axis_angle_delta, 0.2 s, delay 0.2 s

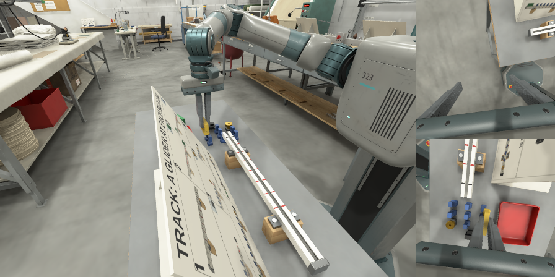R 568 -217 80, -1 0 -100, 100 5 -1, 11. L 349 492 239, 0 0 -100, 0 -100 0, 128. Base. Camera 686 381 416, -18 -82 -55, -97 23 -3

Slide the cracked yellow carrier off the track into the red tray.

right position: 8.8 -1.9 -0.1; rotation: -0.34 -0.94 -0.02 0.6; gripper: 0.0
left position: -0.1 0.0 0.0; rotation: 0.62 -0.79 0.01 0.1
base: 0.0 0.0 0.0
